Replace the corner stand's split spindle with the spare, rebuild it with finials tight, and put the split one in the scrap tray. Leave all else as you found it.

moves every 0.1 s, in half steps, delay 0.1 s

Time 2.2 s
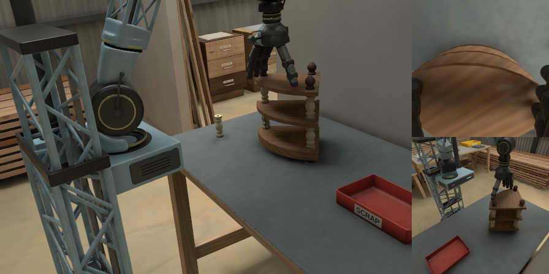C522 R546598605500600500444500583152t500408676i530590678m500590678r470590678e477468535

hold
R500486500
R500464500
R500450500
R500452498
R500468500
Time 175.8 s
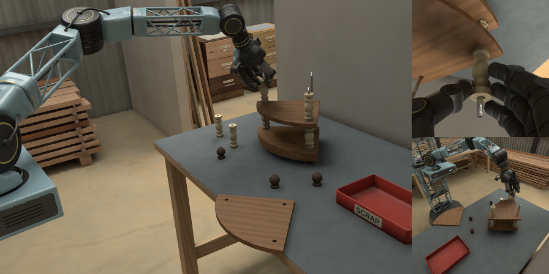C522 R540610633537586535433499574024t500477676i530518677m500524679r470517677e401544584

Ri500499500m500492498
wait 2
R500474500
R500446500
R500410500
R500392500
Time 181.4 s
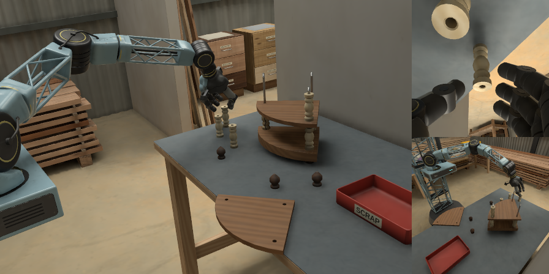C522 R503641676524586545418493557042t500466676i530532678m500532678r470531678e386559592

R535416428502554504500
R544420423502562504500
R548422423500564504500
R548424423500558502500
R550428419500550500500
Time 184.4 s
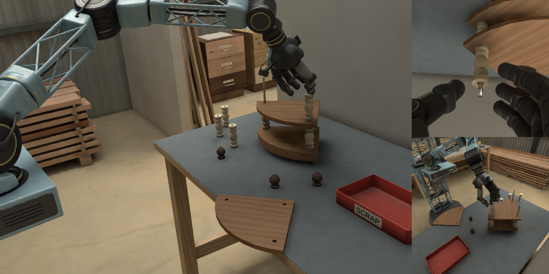C522 R565602579544586524453500588042t500466676i530532678m500532678r470531678e419533572

R519538510
R515530509
R509518505
hold
hold
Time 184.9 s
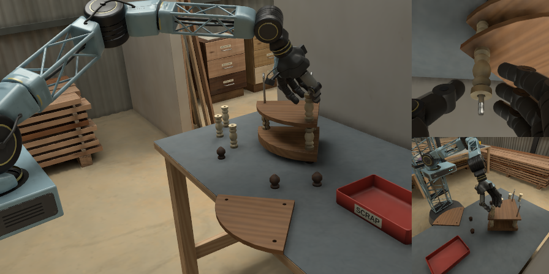C522 R569610581544587524454499589042t500466676i530532678m500532678r470531678e424539572

R500498500
Rt500504500i500497500m500497500r500497500
Rt500508500i500493500m500493500r500493500
Rt500511500i500490500m500490500r500490500
Rt500512500i500489500m500489500r500489500
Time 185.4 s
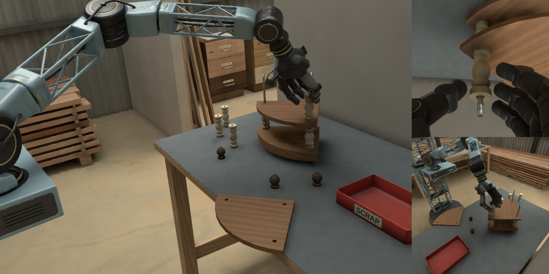C522 R569610581544587524453499588037t500469676i530529678m500529678r470529678e424539572

Rt500502499i500499500m500499500r500499500
Rt500503498i500501499m500499499r500501499
Rt500505497i500501499m500496498r500501499
Rt500506497i500499499r500499499
Rt500506498i500497499m500494498r500497499
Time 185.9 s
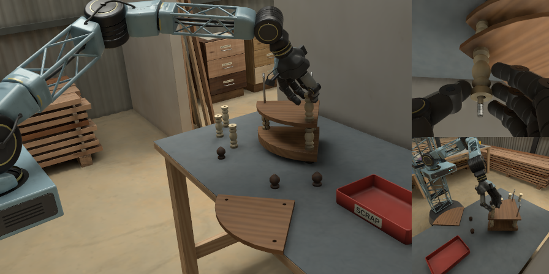C522 R569610581544587524453499588027t500476675i530523677m500525678r470523677e424539572

Ri500498500r500498500
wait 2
R500474500
R500446500r500499500
R500412498
R500396500
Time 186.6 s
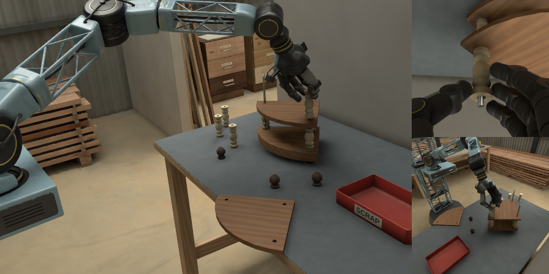C522 R569606581544587524454499589026t500476675i530521677m500525678r470520677e423537572

R500386500
R500390498
R500412500
R500438500
R500470500
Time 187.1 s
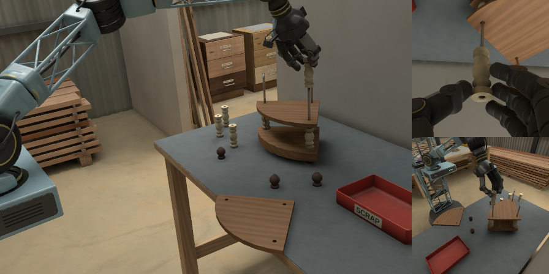C522 R569582581544587524453499589026t500477675i530521677m500526678r470520677e423527567

hold
R502500500
hold
hold
R508510477502506500500
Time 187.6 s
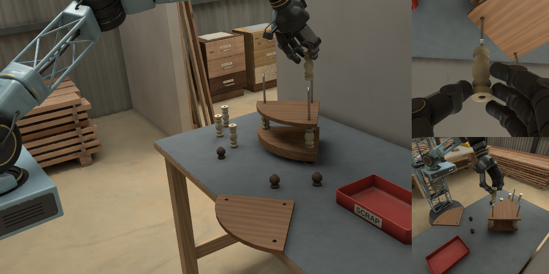C522 R569576581544587524453499588026t500477675i530521677m500526678r470520677e423525566

R515522454502512500500
R527538427502518500500t500505499i500499500m500492498
R532550416502522502500e526526497
R535568414502522502500e530536499
R536580420502520502500
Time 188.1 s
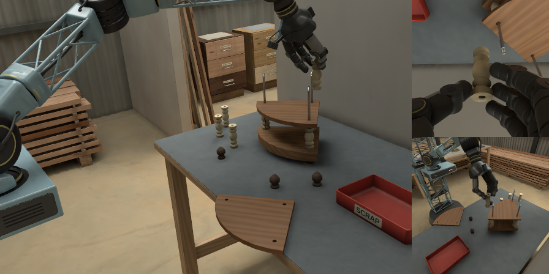C522 R573581571546586521462498592026t500477675i530520677m500526678r470520677e426528565

R532594436504514502500
R527604451504510500500
R524614463
R523616472502502500500
R521616472502498500500
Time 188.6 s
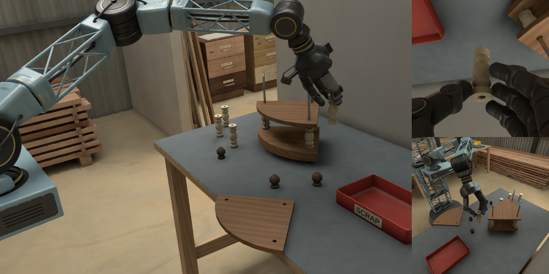C522 R581607554547586517474495596026t500477675i530520677m500526678r470520677e435538564

R519616470500494500500
R515614472498490500500e535556492
R513610475498490498500
R508598483
R501578492
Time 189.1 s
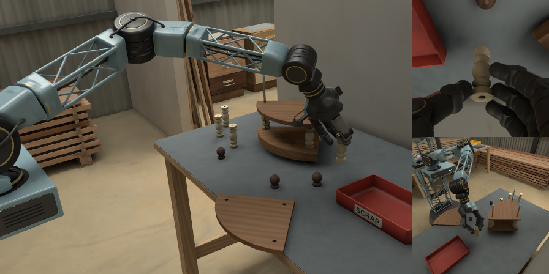C522 R586636547546586519469495595026t500477675i530520677m500526678r470520677e445551562

R500554498500500500500
R498536500t500504499m500494498
R500516500t500501500m500498500
Rt500499500m500501500
Ri500501500r500501500
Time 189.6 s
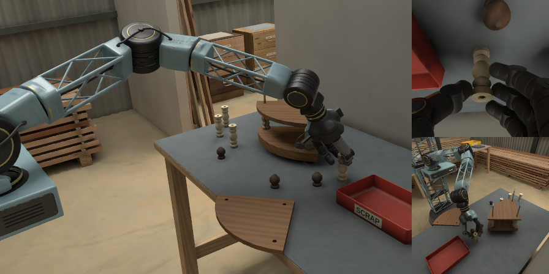C522 R587649546546586520469495595026t500477675i530520677m500526678r470520677e447557562

Rt500499500i500502500m500501500r500502500
Rt500499500
Rt500496500i500504500m500503500r500504500
Rt500492500i500508501m500506500r500508501
Rt500492500i500509501m500506500r500509501
Rm500503500
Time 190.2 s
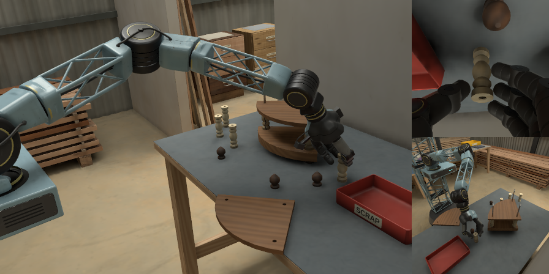C522 R587649546546586520469495595034t500472676i530524677m500530678r470524677e447557562

Rr500504500
Ri500502500m500499500
Rt500499500
Rr500501500
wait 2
R494484497
R487466493
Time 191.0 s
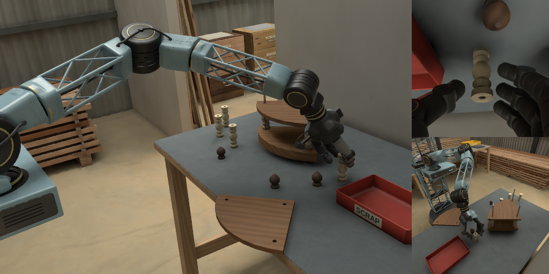C522 R587649546546586520469495595043t500467676i530531678m500532678r470531678e447557562

R481448492
R479444490
R481450492
R485462493e486482505
R492482499
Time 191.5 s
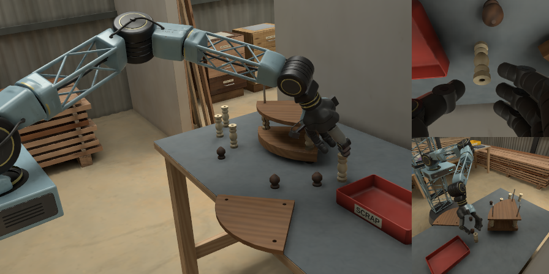C522 R582638544547586520469495595043t500466676i530531678m500532678r470531678e443549563

hold
hold
hold
hold
B496500500
B483500500
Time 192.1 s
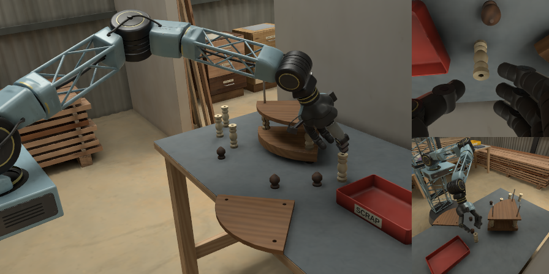C522 R581636544546586520469495595043t500466676i530531678m500532678r470531678e442548564

B467500500
B453500500
B449500501
R500500500 B454500501
B468500500
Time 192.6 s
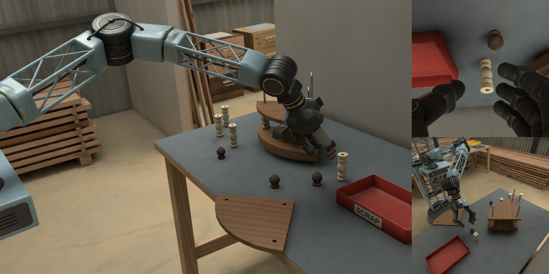C522 R568636534546586520469495595043t500466676i530531678m500532678r470531678e428548554

B485500500
hold
hold
hold
hold
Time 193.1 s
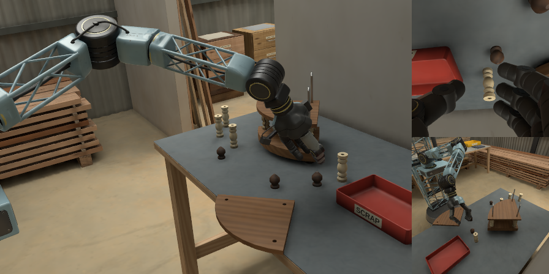C522 R561636530546586520468495595043t500466676i530531678m500532678r470531678e421548550

hold
hold
hold
R509492507496478496500
R518486514489456491500e518500484
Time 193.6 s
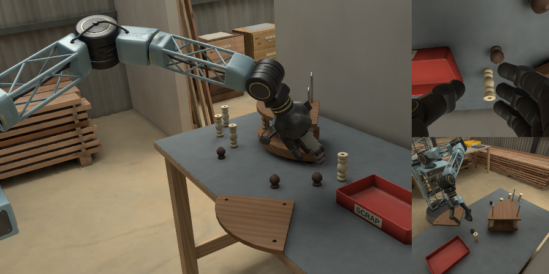C522 R561636530546586520468495595043t500466676i530531678m500532678r470531678e421548550

R524480520486438485500e519532494
R523480528486430481500e521572506
R519482532490426477500e521590508
R513484531495426470500e522562498
R507486529499428468500e523532488
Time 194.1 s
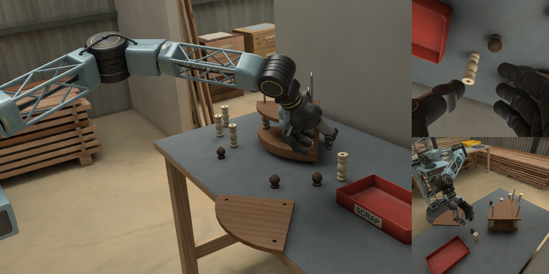C522 R566631537543583536423514563043t500466676i530531678m500532678r470532678e426559549

R501486532505430465500
R492494535512434463500
R485498534518438460500
R477500534526440457500
R468504539534442456500e531522473
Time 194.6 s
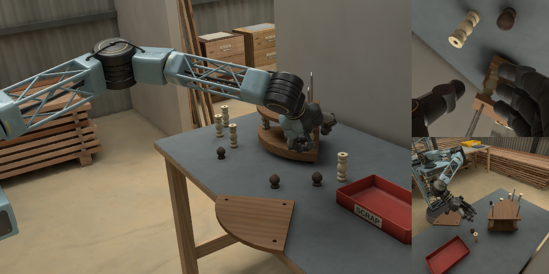C522 R565628546539566564409540514043t500466676i530531678m500532678r470532678e431563545

R458510544544444453500e539538468
R444516560551450447500e524546481
R433518573554460440500e510552497
R424518586546484435500e468546539
R425518590534512434500e427524574
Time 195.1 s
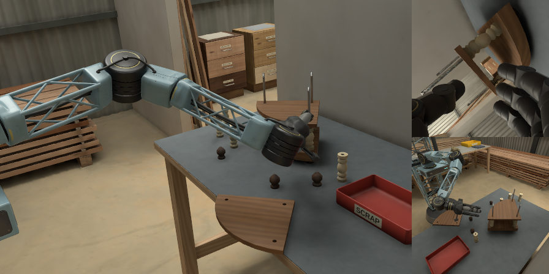C522 R552630561527520594434576502043t500466676i530531678m500532678r470532678e437572541

R432514585516534442500e402492588
R443512572503546453500e387478590
R452510563494552460500e376478587
R454512563488554463500e366490584
R456510565484556465500
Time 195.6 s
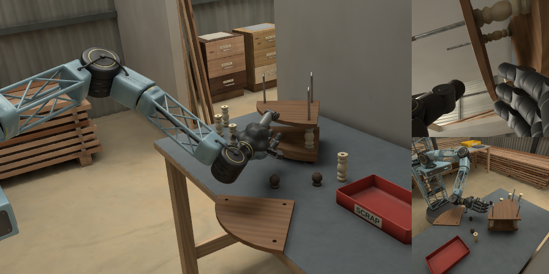C522 R540632578555496584475594521043t500466676i530531678m500532678r470532678e413572561

R456510561483556468500
R459510556483552474500
R465510548484546480500
R477506532489532487500
R488504517495516494500
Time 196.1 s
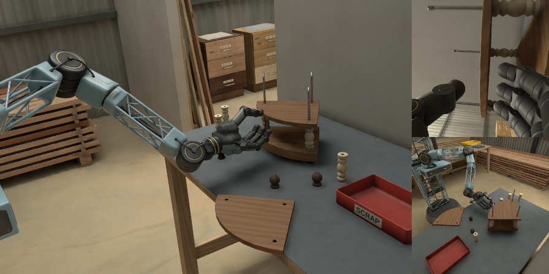C522 R530635592585488552509599508043t500466676i530531678m500532678r470532678e383574576

hold
hold
hold
R515502511t500502500i500498500m500497500r500498500
R532502521500502500500t500505500i500495500m500494500r500495500
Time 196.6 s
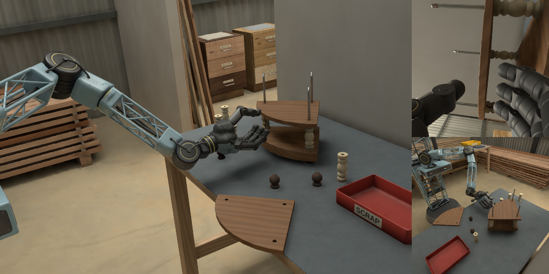C522 R529635593587488549510599507043t500466676i530531678m500532678r470532678e378575577

R549502527
R551502531i500499500m500498500r500499500
R555500531t500509498i500495499m500495499r500496499
R555500531t500501500i500499500m500499500r500499500
R547498525
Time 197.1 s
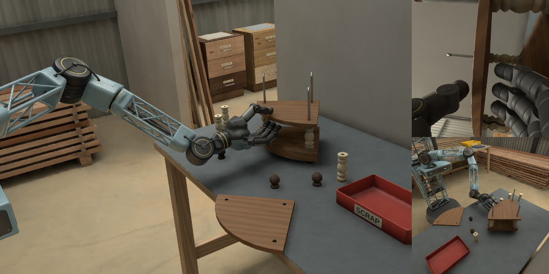C522 R540635600587487548511599507031t500472675i530527678m500527678r470527678e385578575

R536498518t500497501
R519498510m500501500
hold
hold
Rt500501500i500499500m500498500r500499500
Rt500505500i500496500m500495500r500496500
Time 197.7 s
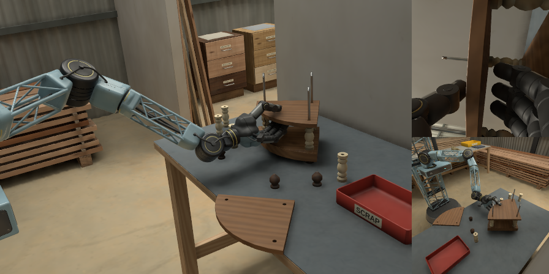C522 R548635604587487548511599507031t500472676i530526678m500526678r470526678e391581573

Rm500495500
Rt500505500i500496500m500495500r500496500
Rt500505500i500496500m500495500r500496500
Rt500505500i500496500m500495500r500496500
Rt500505500i500496500m500495500r500496500
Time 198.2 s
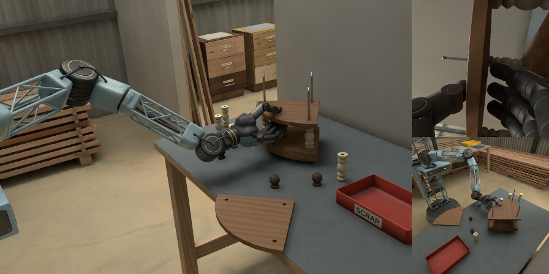C522 R548635604587487548511599507018t500478676i530521678m500519678r470521678e391581573

Rt500499500i500496500m500495500r500496500
Ri500496500m500495500r500496500
Ri500495500m500495500r500496500
Ri500495500m500500499r500496500
Ri500495500r500496500
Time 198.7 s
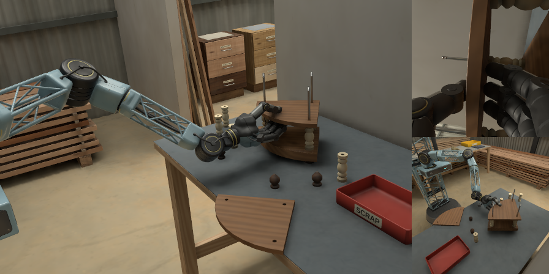C522 R548635604587488548511599507013t500478676i530515678m500514679r470516678e391581573

Ri500499500r500496500
Ri500501500r500499500
Rt500509497i500495498m500496499r500497498
Rt500517493i500491496m500492497r500492496
Rt500523490i500487495m500488496r500488495
Rt500521491
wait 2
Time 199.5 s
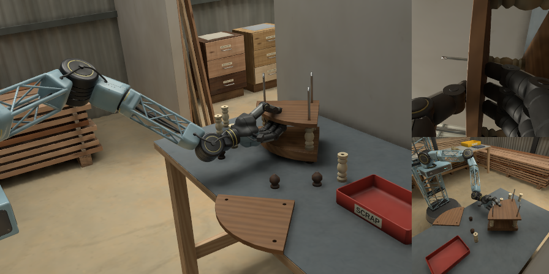C522 R548635604587488548510599507009t500480675i530513678m500513677r470513677e391580573

R500478500e504476498
R500454500i500488495e498458498
R500424500e488446501
R500412500e482442502
R500404502e488432497
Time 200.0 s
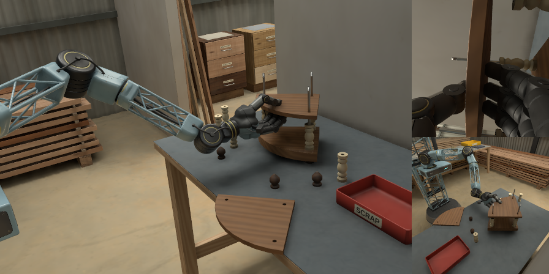C522 R548626604587488548510599506009t500480675i530513678m500513677r470513677e390574573

R502408498e487436495
R502406498
R500412498
R498428500
R500448500
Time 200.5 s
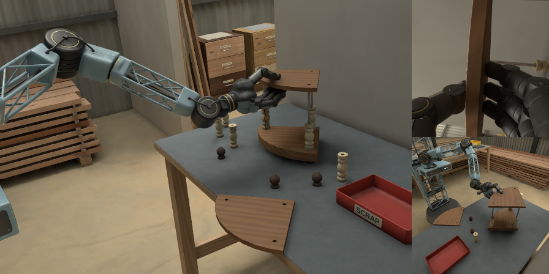C522 R548605604587488548510599506009t500480675i530513678m500513677r470513677e386558572

R500472500
R500488500502500498500
hold
hold
hold
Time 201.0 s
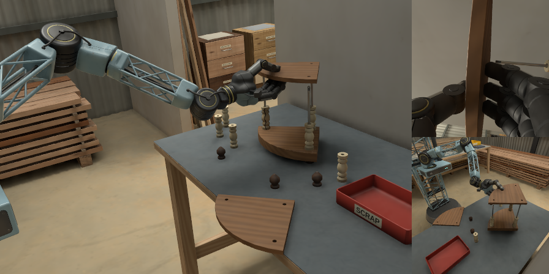C522 R548598604587488548510599507009t500480675i530513678m500513677r470513677e385553572

R477498492
R452500487
R420500484e439476512
R404504482e429470511
R394512483e415478515
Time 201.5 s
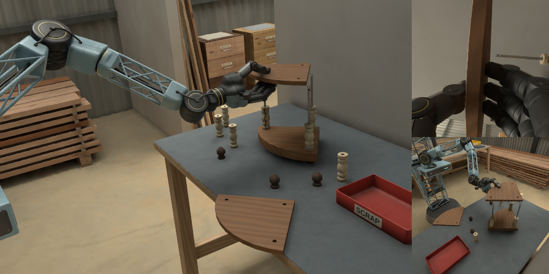C522 R539599602587488548510599507009t500480675i530513678m500513677r470513677e378551573

R390520485502502498500e411490515
R389530491e409500515
R389534495e411508513
R391540499
R394548505
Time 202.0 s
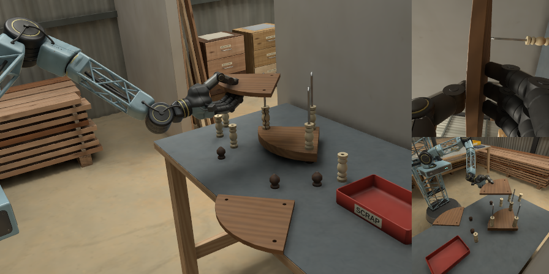C522 R509605599587488547510599507009t500480675i530513678m500513677r470513677e357547576

R399556510502502498500
R403562514
R407568519
R410572523t500519491m500489495r500489496e432546507
R412574525e438544504
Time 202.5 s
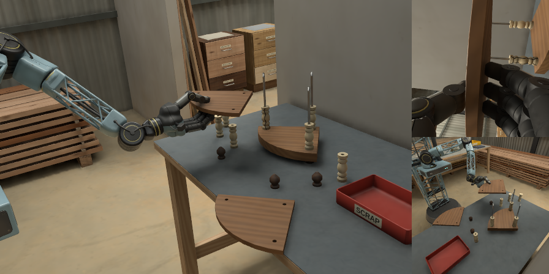C522 R485621602588487547511599507009t500480675i530513678m500513677r470513677e337555579

R414574525502502498500
R416576527
R416574527
R416574527
R416574527
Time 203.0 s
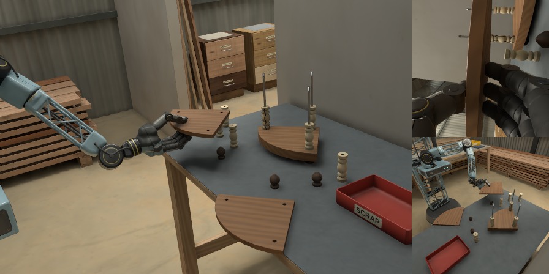C522 R465638608588487546511599507009t500480675i530512678m500513677r470513677e321567579

R414576527500502498500
R418574524
R426576522
R438574520
R463568512
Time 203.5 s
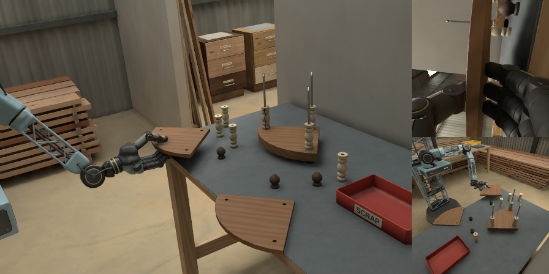C522 R445657615588486545512599507009t500480675i530512678m500513677r470513678e309578577

R486554505
R500538498
R500526500t500515494i500491497m500491497r500492497
R500514498500500500500t500505498i500497499m500497499r500497499
Rt500499500i500501500m500501500r500501500
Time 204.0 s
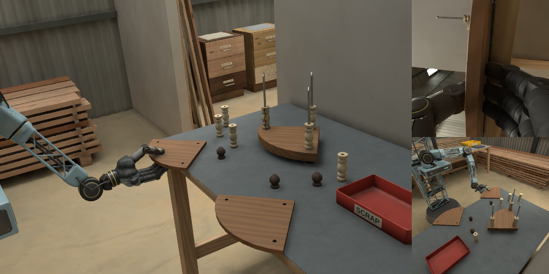C522 R440671617588486545512599507009t500480675i530513678m500513677r470513678e309588577

hold
Ri500501500m500501500r500501500
Rt500500499i500501500m500501500r500501500
Rt500498500i500503500m500503500r500503500
Rt500493500i500509500m500510500r500510500
Rt500487500i500513500m500513500r500513500
Rt500487500i500514500m500514501r500514500
Rt500492500
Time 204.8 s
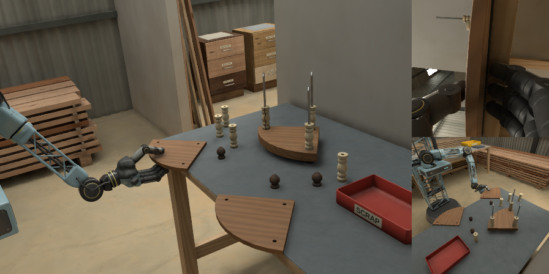C522 R440671617588486545512599507026t500473675i530522678m500522677r470522678e309589577

Rt500497500
Rt500501500
Ri500501500
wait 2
R479500488
R453498477498500504500e461482488
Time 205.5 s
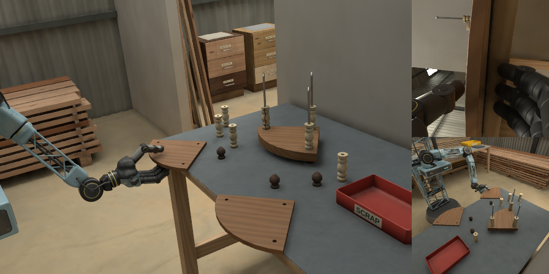C522 R440671617588486545512599507042t500466675i530531678m500531678r470531678e309589577

R430494467493500515500e432452479
R422488462487500527500
R434472466484500536500e441370470
R464444482482500538500e454358464
R489422493482500536500e466356459
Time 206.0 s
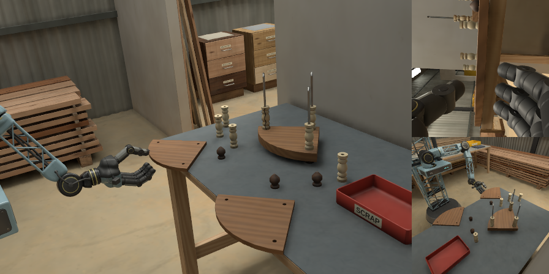C522 R426670610589500546499600501042t500466675i530531678m500531678r470531678e296573572

R510418497488502535500e501354466
R536430498500504536500e554358482
R559440504510504535500e604364493
R573446507515506533500e630370493
R577450510520508534500e641378486
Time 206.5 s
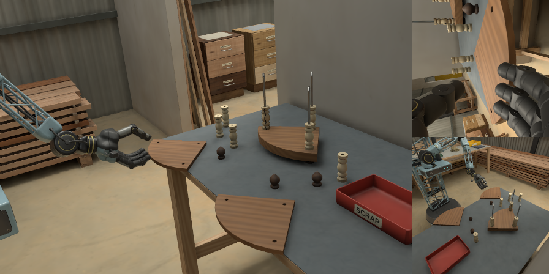C522 R429652609583533544466594495042t500466675i530531678m500531678r470531678e301538566

R581452510522508534500e646388477
R583460510520508534500e644400469
R581466510519510532500e639416464
R579470510517510532500e632426458
R577474508517510530500
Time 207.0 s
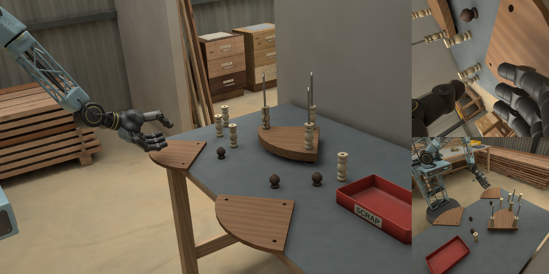C522 R448641611576548545442580514042t500466675i530531678m500531678r470531678e335512560

R575478508515510531500e603456461
R571484509515512531500e593468464
R571486509513512529500e594470460
R573484507513514529500e602470455
R573486507511514529500e604474451
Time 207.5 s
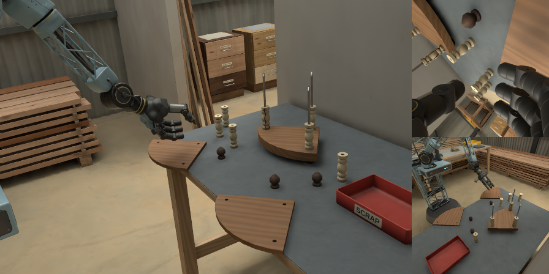C522 R465637613568558545427562529042t500466675i530531678m500531678r470531678e361502551

R571484509511514529500e603478449
R577484508511516529500e603488447
R581482510511518531500e603494447
R587482509511522533500e605502447
R600480512512526537500e606514453
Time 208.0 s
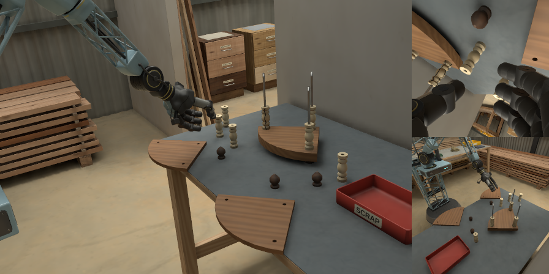C522 R486633615557570542420537547042t500466675i530531678m500531678r470531678e385498539

R610480515512528541500
R616478514508530541500
R608480513508530537500
R584484512505526528500
R557490506502518518500
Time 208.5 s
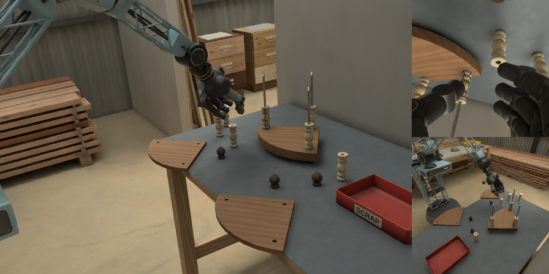C522 R510628618543582537426509566042t500466675i530531678m500531678r470531678e408506533

R526492503501508510500
hold
hold
hold
hold
